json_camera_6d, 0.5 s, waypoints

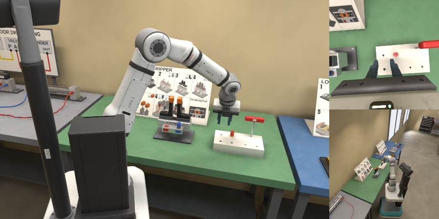R 274 56 1176, 6 71 70, 97 12 -20, 34. Base. Camera 678, 2 -90 -43
{"arm": {"position": [0.274, 0.056, 1.176], "rotation": [0.229, -0.695, 0.681, 0.971, 0.120, -0.204], "gripper": 0.034}, "base": [0.000, 0.000, 0.000]}

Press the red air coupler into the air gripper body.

{"arm": {"position": [0.322, 0.103, 1.212], "rotation": [0.230, -0.696, 0.680, 0.971, 0.116, -0.209], "gripper": 0.034}, "base": [0.000, 0.000, 0.000]}
